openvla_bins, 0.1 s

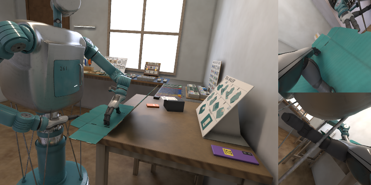R -357 207 836, 37 76 54, 69 -61 39, 96, tips 122 1 32, 27 144 97, 5 152 103. L -138 148 854, -5 98 20, 26 -19 95, 96, tips 15 37 105, 21 -130 107, 4 -131 108. Base. Camera 1152, 8 -97 -23

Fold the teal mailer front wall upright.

132 120 121 122 115 131 255 128 128 128 128 128 128 128 128 129 128 128 128 128 128 128 255 128 128 128 128 128 128 128 128 128 128 128 128
